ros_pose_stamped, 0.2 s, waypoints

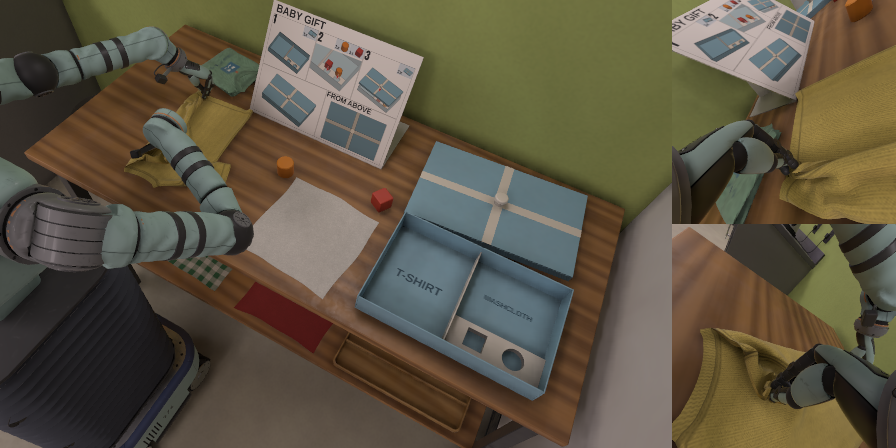R 459 -20 27, 0 0 -100, 65 76 0, 0, tips 12 33 105, 18 43 106, 3 40 104. L 689 39 23, 0 -1 -100, -71 71 0, 0, tips 11 -49 101, 18 -38 104, 4 -41 105. Base. Camera -109 -740 994, 51 21 -83, 47 -88 7
right_pose: {position: {x: 0.4591, y: -0.0201, z: 0.0271}, orientation: {x: -0.344, y: -0.939, z: 0.001, w: 0.001}}
right_gripper: {position: 0.0000}
right_thumb: {thumb_x: 0.0118, thumb_y: 0.0333, thumb_z: 0.1050}
right_index: {index_x: 0.0177, index_y: 0.0432, index_z: 0.1057}
right_middle: {middle_x: 0.0034, middle_y: 0.0400, middle_z: 0.1043}
left_pose: {position: {x: 0.6891, y: 0.0391, z: 0.0233}, orientation: {x: 0.382, y: -0.924, z: 0.002, w: 0.002}}
left_gripper: {position: 0.0000}
left_thumb: {thumb_x: 0.0113, thumb_y: -0.0494, thumb_z: 0.1009}
left_index: {index_x: 0.0179, index_y: -0.0383, index_z: 0.1041}
left_middle: {middle_x: 0.0035, middle_y: -0.0415, middle_z: 0.1053}
base: {forward: 0.0000, left: 0.0000, turn_left: 0.000}

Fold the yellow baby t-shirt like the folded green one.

right_pose: {position: {x: 0.4591, y: -0.0188, z: 0.0266}, orientation: {x: -0.344, y: -0.939, z: 0.001, w: 0.001}}
right_thumb: {thumb_x: 0.0172, thumb_y: 0.0691, thumb_z: 0.0844}
right_index: {index_x: 0.0154, index_y: 0.0191, index_z: 0.0923}
right_middle: {middle_x: 0.0045, middle_y: 0.0296, middle_z: 0.0984}
left_pose: {position: {x: 0.6883, y: 0.0407, z: 0.0230}, orientation: {x: 0.382, y: -0.924, z: 0.002, w: 0.002}}
left_thumb: {thumb_x: 0.0176, thumb_y: -0.0721, thumb_z: 0.0861}
left_index: {index_x: 0.0153, index_y: -0.0191, index_z: 0.0929}
left_middle: {middle_x: 0.0042, middle_y: -0.0294, middle_z: 0.0983}
base: {forward: 0.0000, left: 0.0001, turn_left: 0.000}
